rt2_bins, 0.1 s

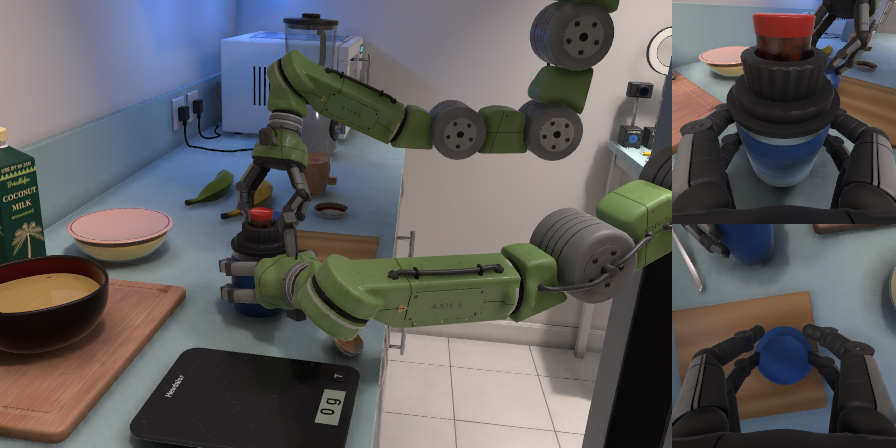R 614 -181 69, 21 40 -89, 88 -47 0, 41, tips 18 -29 146, 18 29 146, -18 34 148, -18 -34 148. L 650 0 52, 25 -93 -28, -97 -26 -1, 73, tips 18 44 146, 18 -45 147, -18 -48 147, -18 46 147. Base. Camera 745 843 437, -22 -91 -34, -97 22 4

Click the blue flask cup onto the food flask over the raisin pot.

0 128 131 141 128 128 130 170 128 128 128 128 128 128 128 127 127 128 128 127 128 128 128 128 128 128 138 128 128 128 128 128 128 128 128 128 128 128 128 128 128 128
